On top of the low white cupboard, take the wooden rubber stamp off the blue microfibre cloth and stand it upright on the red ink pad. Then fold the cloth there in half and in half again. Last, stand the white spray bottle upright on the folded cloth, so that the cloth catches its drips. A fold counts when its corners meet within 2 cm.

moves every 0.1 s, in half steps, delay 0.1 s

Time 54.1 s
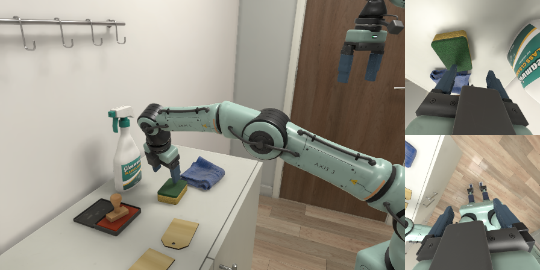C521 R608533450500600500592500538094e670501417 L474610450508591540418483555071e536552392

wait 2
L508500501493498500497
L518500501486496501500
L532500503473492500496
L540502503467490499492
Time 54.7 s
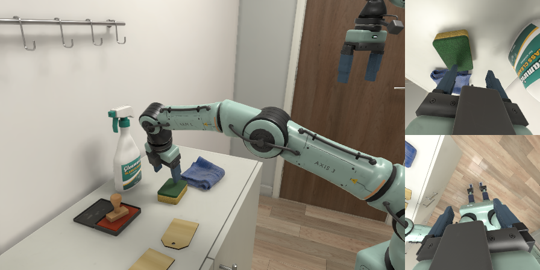C521 R608533450500600500592500538094e669501417 L475610450507593537417485554068e537550393

L545502504463490500500
L544500502463490500497
L545498504463490500500
L545500504463488500496
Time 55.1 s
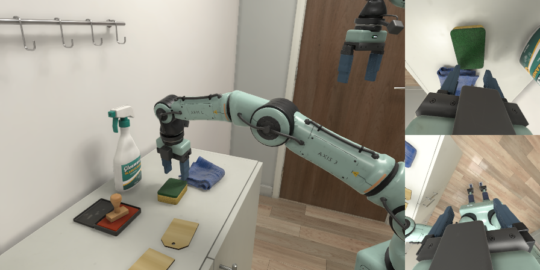C521 R608533450500600500592500538094e669501417 L482610451506598517414496551057e542547400

L548504504464488499500
L546510505467490499500
L536528505479494498500
L522544506
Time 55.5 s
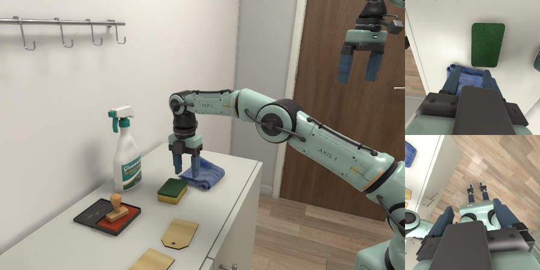C521 R608533450500600500592500538094e669501417 L491611452506600495411507544053e546550408

L507546502
L501534504
L500518503
hold
